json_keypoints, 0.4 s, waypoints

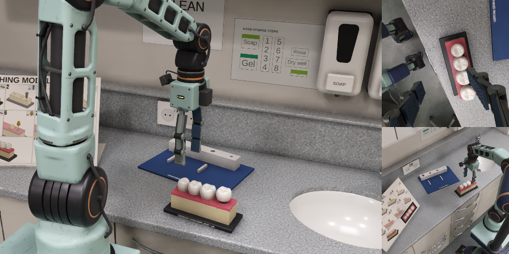R 375 -106 202, 0 0 -100, 99 -14 0, 75. Base. Camera -515 -394 639, 88 28 -37, 32 -95 4
{"arm": {"points": [375.4, -105.6, 322.3, 328.3, -99.6, 202.4, 422.1, -112.8, 202.3]}, "base": [0.0, 0.0, 0.000]}

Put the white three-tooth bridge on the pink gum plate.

{"done": true}
